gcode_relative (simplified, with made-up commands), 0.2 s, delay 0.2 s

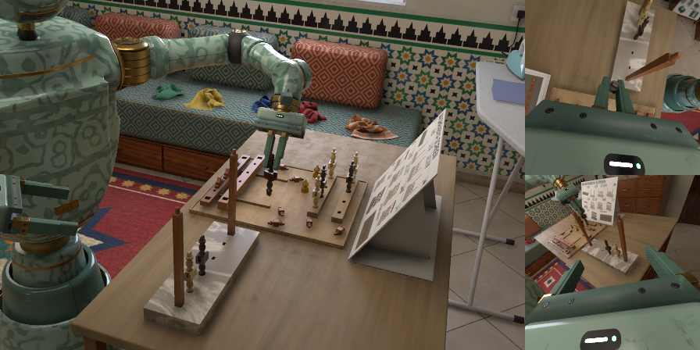R 461 -157 264, 36 88 -33, 93 -38 0, 110. L 488 326 207, 25 -52 -81, -90 -44 0, 13. Base. Camera 1219 -506 752, -60 66 -46, 72 69 6

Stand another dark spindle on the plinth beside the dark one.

T2 G91 G1 X10.3 Y-31.1 Z-9.8 A0.2 B0.2 C-11.8 S0.0
